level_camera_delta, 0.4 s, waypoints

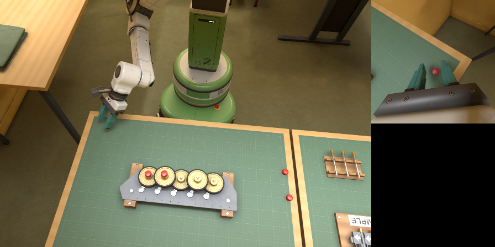R -303 900 543, -48 78 -39, -63 0 77, 39. Base. Camera 949, 1 86 51, 100 -1 0

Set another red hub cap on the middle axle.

R497526502 B500500500
